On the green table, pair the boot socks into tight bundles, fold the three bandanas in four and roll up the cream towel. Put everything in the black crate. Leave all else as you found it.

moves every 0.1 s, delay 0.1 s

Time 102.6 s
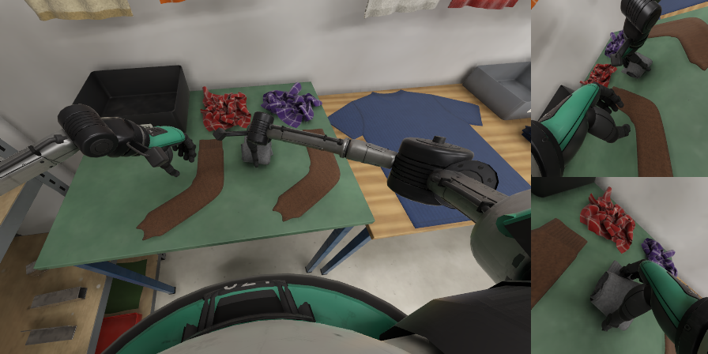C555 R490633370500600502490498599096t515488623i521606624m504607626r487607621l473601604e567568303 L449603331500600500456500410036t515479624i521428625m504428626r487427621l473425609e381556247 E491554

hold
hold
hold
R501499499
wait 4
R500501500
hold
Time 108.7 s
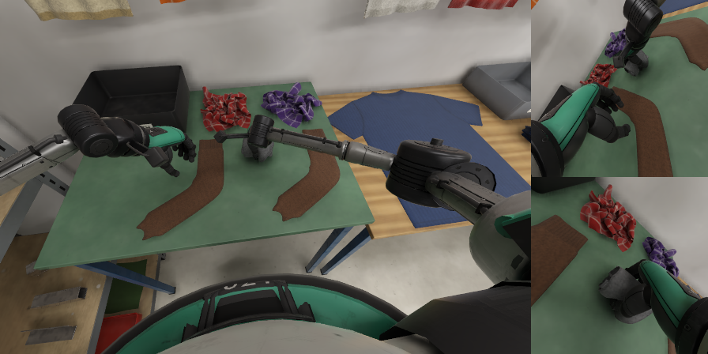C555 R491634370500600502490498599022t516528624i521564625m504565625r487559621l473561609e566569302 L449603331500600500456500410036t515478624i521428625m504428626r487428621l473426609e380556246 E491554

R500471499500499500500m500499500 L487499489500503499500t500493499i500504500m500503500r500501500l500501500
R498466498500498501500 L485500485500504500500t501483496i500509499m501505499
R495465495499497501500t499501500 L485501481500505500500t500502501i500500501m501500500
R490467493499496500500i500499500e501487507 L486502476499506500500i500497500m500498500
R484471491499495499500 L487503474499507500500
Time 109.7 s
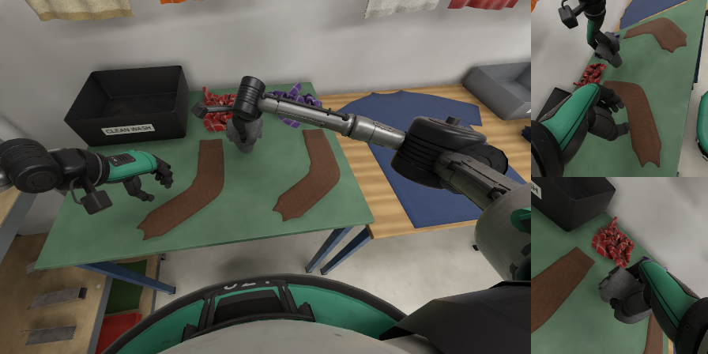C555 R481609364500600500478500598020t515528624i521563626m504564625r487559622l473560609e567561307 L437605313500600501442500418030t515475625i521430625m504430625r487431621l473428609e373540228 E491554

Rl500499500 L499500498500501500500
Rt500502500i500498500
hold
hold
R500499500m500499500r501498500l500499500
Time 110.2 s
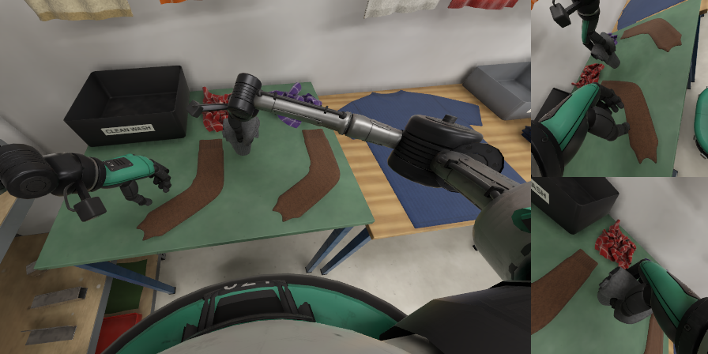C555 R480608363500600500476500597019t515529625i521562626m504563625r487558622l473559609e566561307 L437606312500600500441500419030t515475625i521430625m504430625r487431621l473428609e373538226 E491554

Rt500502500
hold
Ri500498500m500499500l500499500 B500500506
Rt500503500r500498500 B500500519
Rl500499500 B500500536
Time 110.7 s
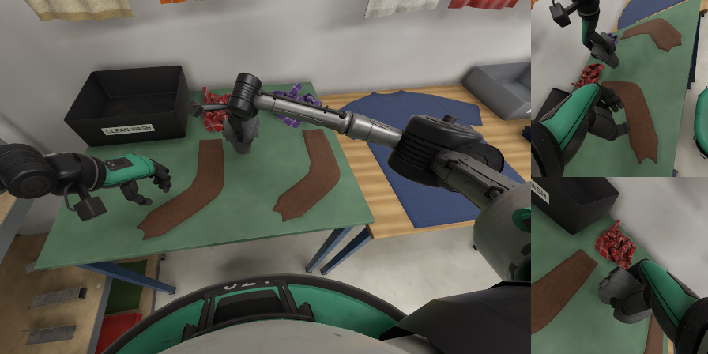C555 R480608364500600500476500597018t516529625i521562626m504562625r488557622l472558609e566561307 L437605312500600500441500419030t515475625i521430625m504430625r487431621l473428609e372538227 E491554

Ri500498499m500498499l500499500 B501499551
Rt499504499i500497499m500498500r500498499l500498500 B501499563
B501499571
B500499574
B501499573
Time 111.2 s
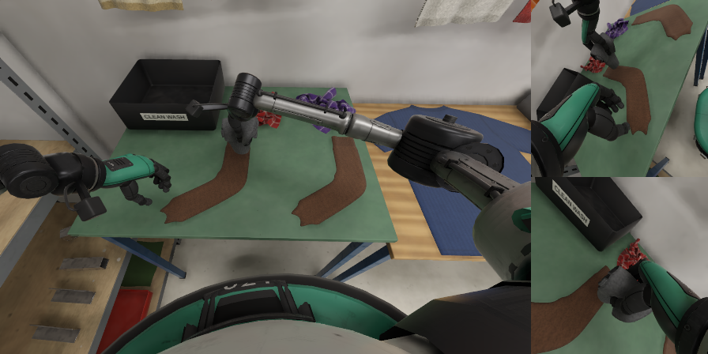C555 R480608363500600500476500597015t516531625i521560626m504561626r488556622l472556609e566561307 L437605312500600500441500419030t515475625i521430625m504430625r487431621l473428609e372538226 E491554

B501499568
B501500558
B500500544
B500500528
hold
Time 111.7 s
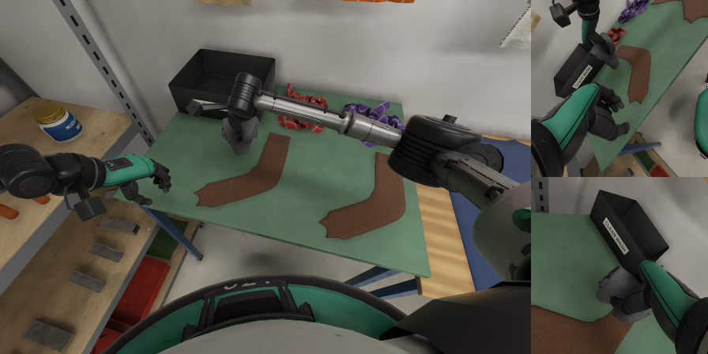C555 R480608363500600500476500597014t516531625i521560625m504560626r488555622l472556609e566561307 L437606312500600500441500419030t515475625i521430625m504430625r487431621l473428609e373538227 E491554

hold
hold
R500500500
hold
hold
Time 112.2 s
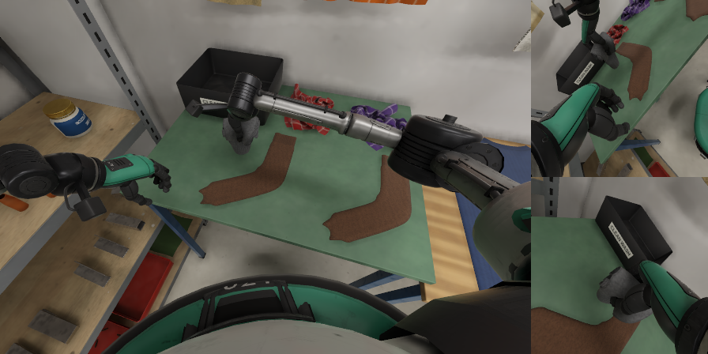C555 R480608364500600500476500597014t516531625i521560625m504560626r488555622l472556609e566561307 L437605312500600500441500419030t515475625i521430625m504430625r487431621l473428609e372538227 E491554

hold
hold
hold
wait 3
R498501503499501500500 L503500502500501500500
R495502507497503499500 L506501506500503500500
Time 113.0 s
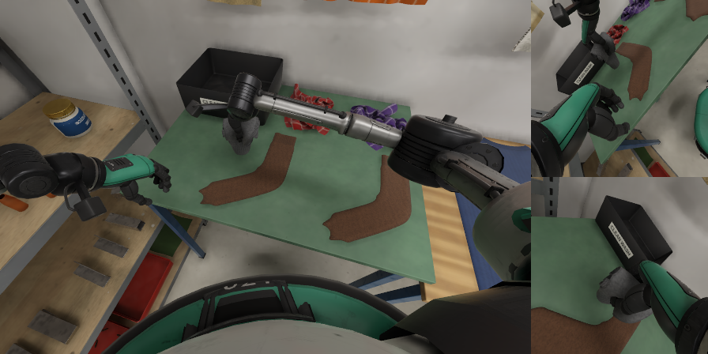C555 R480608364500600500477500597014t516531625i521560625m504560626r488555622l472556609e566561307 L437606312500600500441500419030t515475625i521430625m504430625r487431621l473428609e373538227 E491554

R492504511495505499500 L510502510500505500500
R491506514495506499500 L512503512500506500500
R490509515494506499500 L515504513500507500500
R491510515494506499500 L517504513500508500500
R493512514494505499500 L518504513500509500500
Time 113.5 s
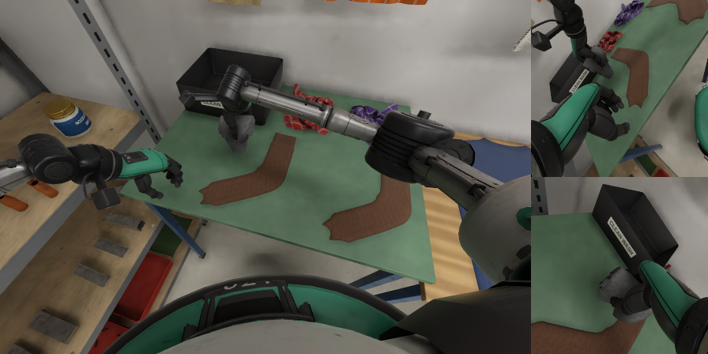C555 R475612369501599490485510598014t516531625i521560625m504560626r488555622l472556609e556560308 L443607317500600500433500426030t515475625i521430625m504430625r487431621l473428609e374546233 E491554

R495513513496504499500 L519505512500510500500
R495514512497503500500 L519505512501510500500
R496514511497503500500 L520504511501511500500
R498516509496502500500 L519505510500510500500
R499517505495501500500 L519505511500510500500
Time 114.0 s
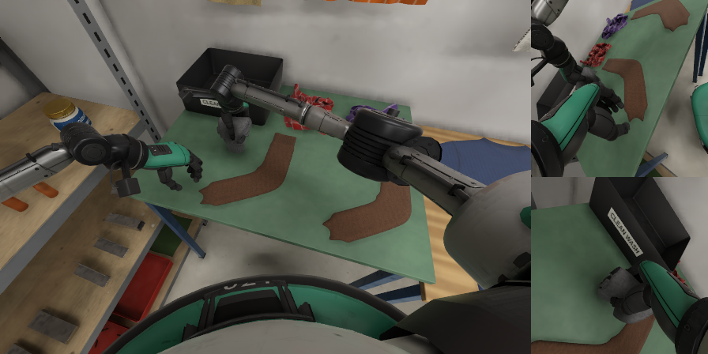C555 R473619375501598482492518598014t515531625i521560625m504560626r488555622l472556609e544559308 L452610323500600500421500439030t515475625i521430625m504430625r487431621l473428609e379555243 E491554

R500518498494501499500 L518506511500509500500
R500517492493501499500 L517507511500508500500
R500516488492500499500 L513507510500507500500
R500516486492500500500e494499499 L510505508500506500500
R500514487494500500500e498498501 L507504504501504500500
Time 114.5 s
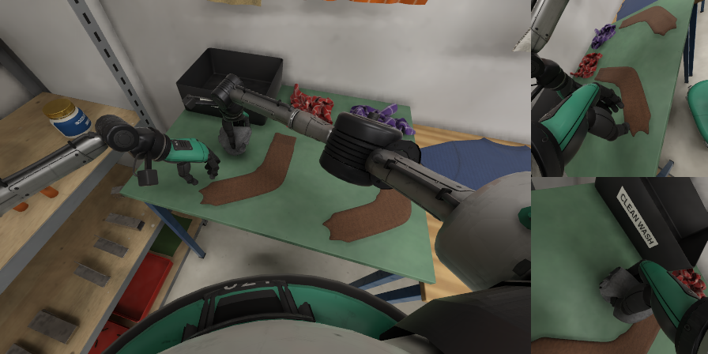C555 R473628372502595470493531595014t515531625i521560625m504560626r488555622l472556609e536559306 L460613329500600500413500451030t515475625i521430625m504430625r487431621l473428609e386561253 E491554

R501511489495500500500e499498501 L505503502501502500500
R500509490496500500500e499499501 L502502501500501500500
R500506493e500499501 L501500501
R500503496e500501502
R500500499499500500500
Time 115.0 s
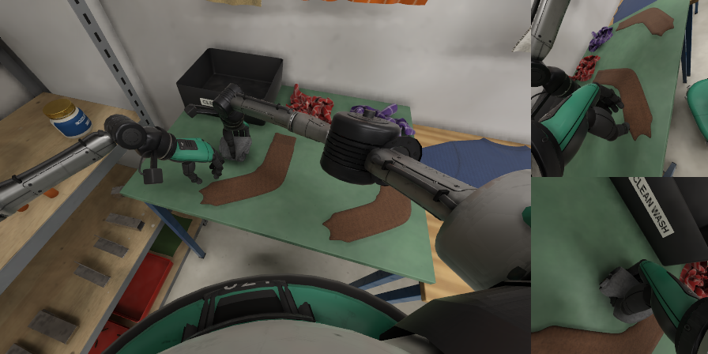C555 R473633367502593463493537593014t515531625i521560625m504560626r488555622l472556609e536559306 L462614330500600500411500454030t515475625i521430625m504430625r487431621l473428609e388563255 E491554

hold
hold
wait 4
R499500499
hold
hold
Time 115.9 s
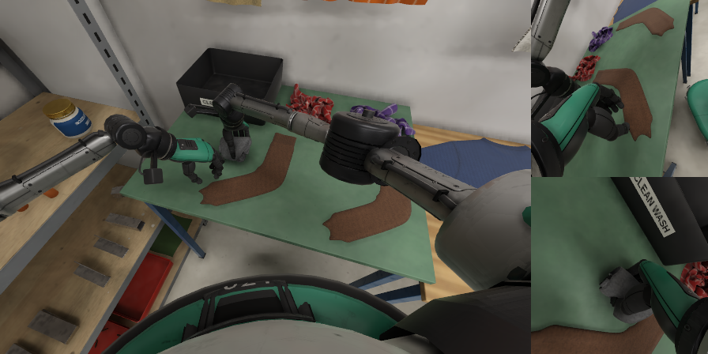C555 R472633367502593462493538592014t515531625i521560625m504560626r488555622l472556609e535559306 L462614330500600500411500454030t515475625i521430625m504430625r487431621l473428609e388563255 E491554

hold
R500499502501500500500r500499500
R500499504t500494501i501507502m500507501r499508502l499508502
R500498504502500499500t499478502i501524502m500518502r499522503l499522503
R500498501t500466500i500534501m500531501r500541500l498535499
R500498500502500500500t500470498i500533497m500532498l501529496
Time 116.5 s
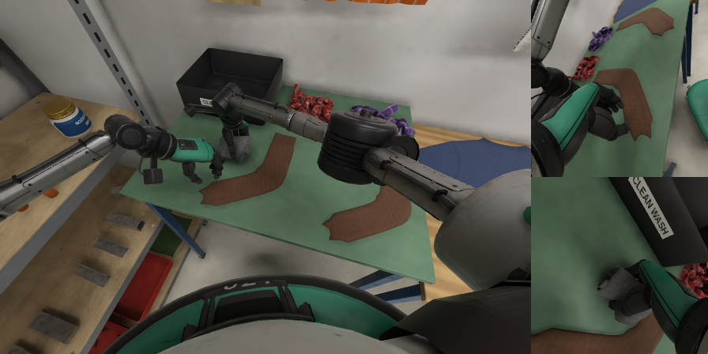C555 R472633368503593464493536593039t515518627i521572628m504572627r487570624l470572612e534558306 L462614330500600500411500454030t515475625i521430625m504430625r487431621l473428609e388563255 E491554

R502501499502500500500i500530495m500528496l502517495e508499503
R502504499502500500500t500494499i500523494m501520496r501508498l502510496
R502504500502500500500i500516495m501515497l501507497
R501504500502500500500
R501503499502500500500i500503500m500506500r500501500
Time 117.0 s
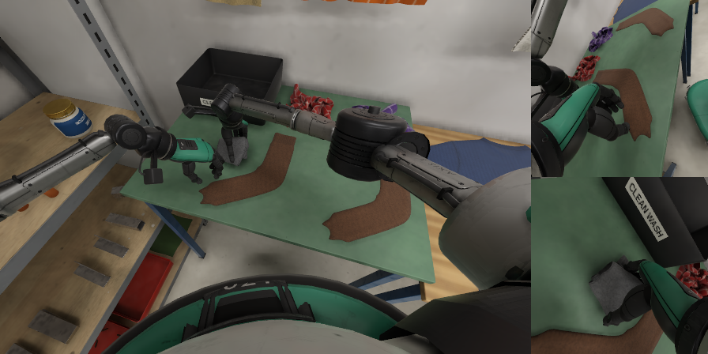C555 R472631368503595470493531595096t515494625i521609622m504604623r488599622l472598606e538558308 L462614330500600500411500454030t515475625i521430625m504430625r487431621l473428609e388563255 E491554

R502503498502500500500i500498501m500504501 L500500500
R502502498502500501500i500491504m500502502
R501502499502500501500i500489503m499500502
R501502499503500500500i500493502m499498502
R501502499503500500500i500498500m499497501
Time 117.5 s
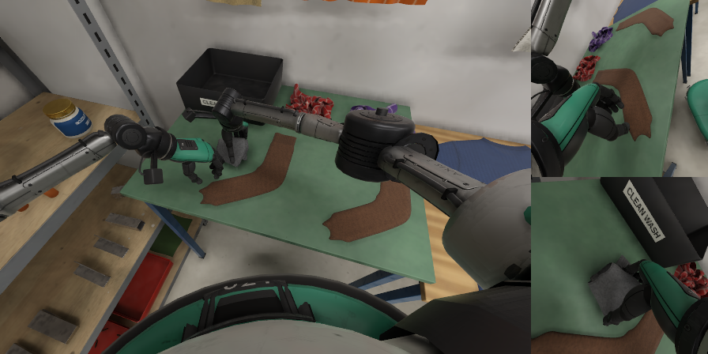C555 R472632368502597475492525597093t515495625i521600626m504605625r488600622l472599605e541559308 L462614330500600500411500454030t515475625i521430625m504430625r487431621l473428609e388563255 E491554

R501502498503500500500i500501499m500497501
R501502498503500500500m500496500
R501502498504500500500m500496500
R500501498504500501500
R500501499504500501500m500497500
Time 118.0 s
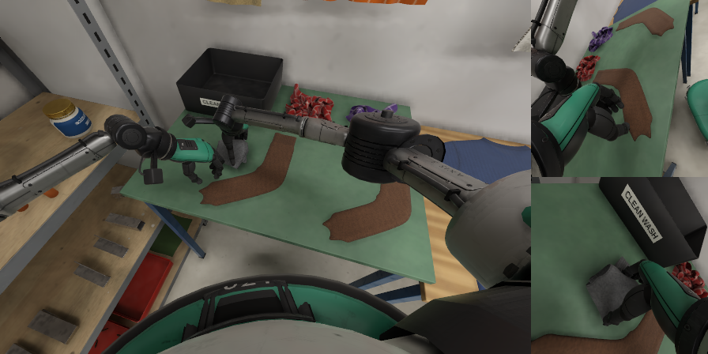C555 R472632368502598482492518598088t515495625i520595627m504601625r488600622l472599605e544560308 L462614330500600500411500454030t515475625i521430625m504430625r487431621l473428609e388563255 E491554

R500501499505500500500m500499500
R500501499505500500500t500509501m500497500r500496500l500498501
R500501498505500501500t500520502i500498500m500495500
R500501498505500501500t501526501i500494501m500493500l500498501
R501502498505500500500t501516500i500496500r500498500l500498501
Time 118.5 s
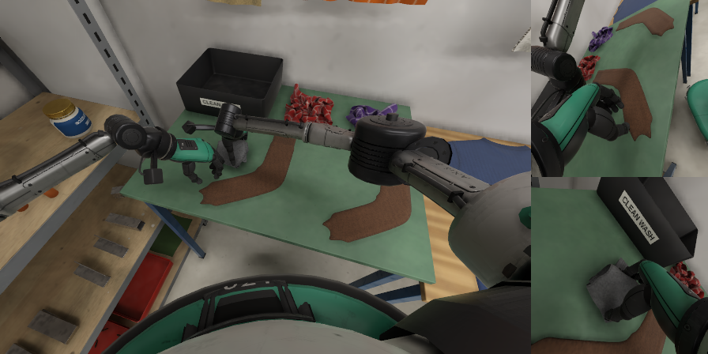C555 R472633367501600490492510599071t515507626i520592628m504596625r488597622l472598606e547561308 L462614330500600500411500454030t515475625i521430625m504430625r487431621l473428609e388563255 E491554

R500502499505500500500t500503499i500502499r500497500l500497501
R500502499506500500500t500494499i500505498m500498500r500495500l500496502
R500502498505500501500t500492499i501506497r500495500l500496502
R500502499503500500500t500494499i501505497m500498500r500495500l500496502
Rt500495499r500496500l500496501
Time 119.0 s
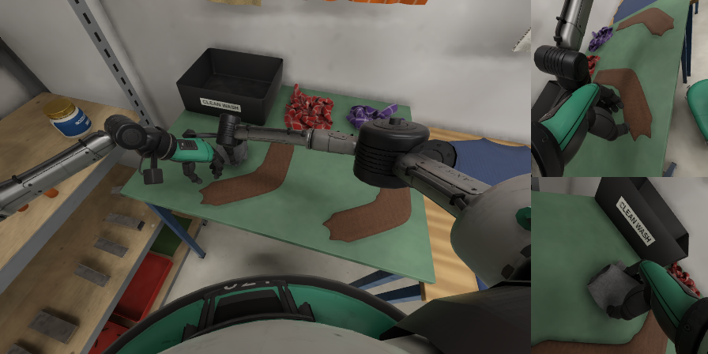C555 R472634367500600499492501600064t515511625i521590628m504591625r488591622l472593608e550563307 L462614330500600500411500454030t515475625i521430625m504430625r487431621l473428609e388563255 E491554

R500500500501500500500t499489499i500503498m500503500r500504500l500503499
Rt500481499i500508499m500509500r500511500l500510496
Rt500481498
Rt500491499i500505500
R500498500t500501500
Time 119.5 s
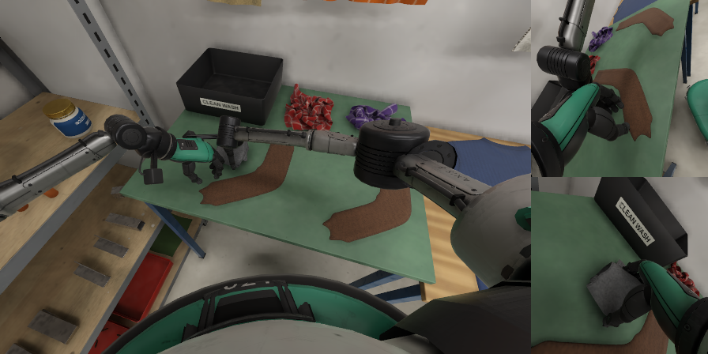C555 R472634367500600500492500600092t515491624i521599625m504598625r488599622l472599605e550563307 L462614330500600500411500454030t515475625i521430625m504430625r487431621l473428609e388563255 E491554

R500493500
R501486500t500503501
R501478500
R501472500e506487507
R503468501500501500500e508485507
